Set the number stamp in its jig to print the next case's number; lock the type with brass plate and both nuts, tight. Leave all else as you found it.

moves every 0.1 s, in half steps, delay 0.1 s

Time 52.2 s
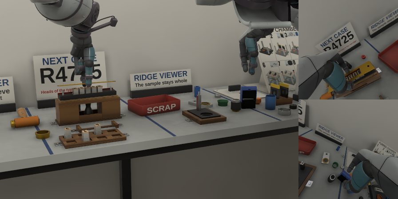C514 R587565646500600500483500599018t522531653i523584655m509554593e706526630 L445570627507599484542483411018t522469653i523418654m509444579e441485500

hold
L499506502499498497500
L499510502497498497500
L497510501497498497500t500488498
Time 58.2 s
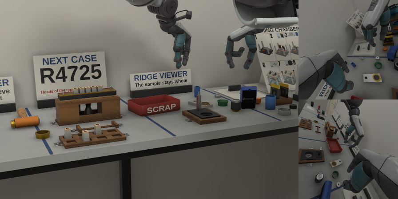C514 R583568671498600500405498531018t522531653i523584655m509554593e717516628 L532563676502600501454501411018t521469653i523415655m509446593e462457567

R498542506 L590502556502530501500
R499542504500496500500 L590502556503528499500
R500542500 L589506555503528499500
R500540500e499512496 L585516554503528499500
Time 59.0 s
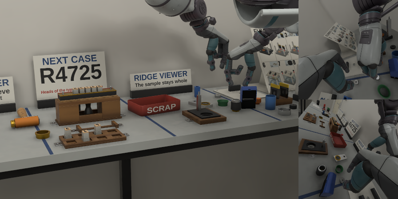C514 R583586672498600500403498526018t522531653i523584655m509554593e715524627 L568575696502600500424501435018t521469653i523415655m509446593e484478598

R498520499 L498578499e501560504
R498518499 L497556497503500499500e498546499
R500510500 L500528500e500522500
Le500506500
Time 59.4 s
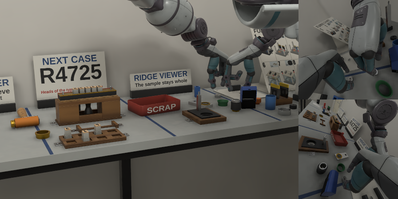C514 R583590672498600501403498526018t522531653i523584655m509554593e715526626 L568590697502600501424502435018t521469653i523415655m509446593e484488598

R503502499
hold
hold
hold
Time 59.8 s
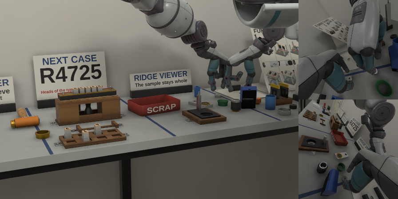C514 R583590672498600501403497526018t522531653i523584655m509554593e715526626 L568590697502600502424503435018t521469653i523415655m509446593e484488598

R496514505 L500512511e500534500
R492524510 L502516513e501542498
R493520508 L500514506e499524497
hold
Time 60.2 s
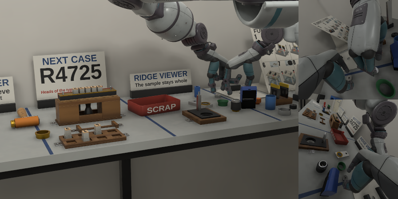C514 R582593674498600501403497526018t522531653i523584655m509554593e713528626 L568592699502600502424503435018t521469653i523415655m509446593e484494598

hold
R503498499
hold
hold
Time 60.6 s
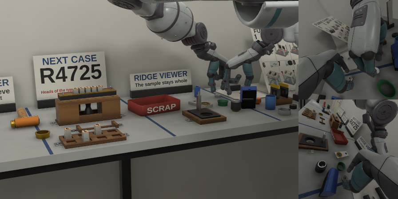C514 R582593673498600501403497526018t522531653i523584655m509554593e713528626 L568592698502600502424503435018t521469653i523415655m509446593e484494598

L497502501
R500502500
hold
hold
L500502500
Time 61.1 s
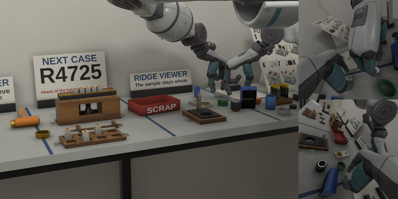C514 R582594674498600501403497526018t522531653i523584655m509554593e713528626 L568592698502600502424503435018t521469653i523415655m509446593e484494598

L500502500
R500498500 L500498500
L501496503
Re502506505 Le496504501
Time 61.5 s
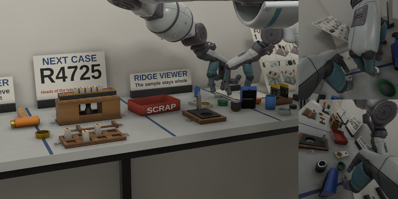C514 R582593674498600501403497526018t522531653i523584655m509554593e713528626 L568592699502600502424503435018t521469653i523415655m509446593e484494598

R500498500e504514508 L500500500e491508501
Re505522508 Le487510500
Re505520508 Le488508498
Re505524510 Le488516498
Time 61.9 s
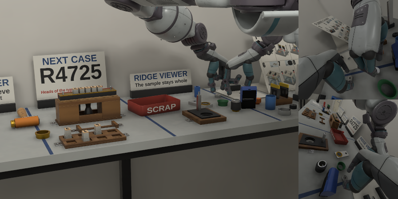C514 R582593674498600501403497526018t522531653i523584655m509554593e714532628 L568592699502600502424503435018t521469653i523415655m509446593e482496598

Re505526510 Le488516498
Re505528510 Le488518498
R500498500e505526510 Le490518498
Re503526510 Le490520498
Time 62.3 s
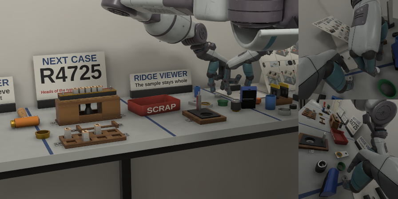C514 R582593674498600501404497526018t522531653i523584655m509554593e716538630 L568592699502600502424503435018t521469653i523415655m509446593e480500598

Re503526510 L500498500e491520497
R500500500e501524509 Le492520497
Re502524507 Le494518500
Re502518507 L501500503e494514498
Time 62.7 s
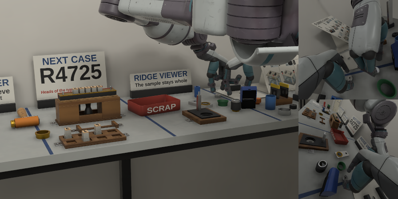C514 R582593674498600501404497526018t522531653i523584655m509554593e716542631 L568592699502600502424503435018t521469653i523415655m509446593e478504598

R500502500e500516506 Le496514499
Re501512504 L500502500e496510499
R498502499 Le495508496
hold
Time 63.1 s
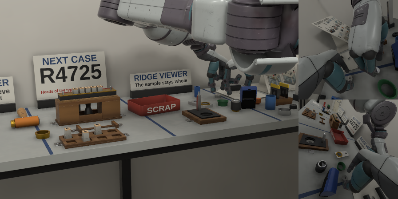C514 R582593674498600501404497526018t522531653i523584655m509554593e716546633 L568592699502600502424503435018t521469653i523415655m509446593e477507598

hold
hold
R498516506 L503514510
R494528511 L502524518
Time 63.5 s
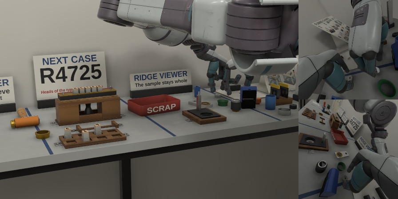C514 R582594674498600501404497526018t522531653i523584655m509554593e716546633 L568593699502600502424503435018t521469653i523415655m509446593e478508598

R495532509 L503526516
R498524506 L500522511500498500500
R499518502 L501520503
R500518500t500502500i500496500 L500516500t500498500i500501500
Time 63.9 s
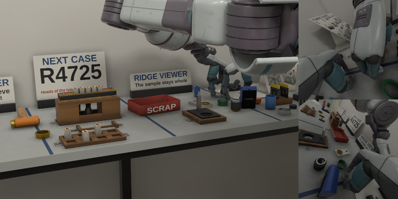C514 R581599676497600501404497526018t522531653i523584655m509554593e715549633 L568598702502600501424503435018t521469653i523415655m509446593e480510600

R501522496t500505500i501493500 L500514500t500495500i500504500
R502524494t500505500i501493500 Lt500495500
Rt500505500i501493500 L501508503t500495500i501504500
R501502503500500500500t500504500i501493500 L501502503t500494499i501504500
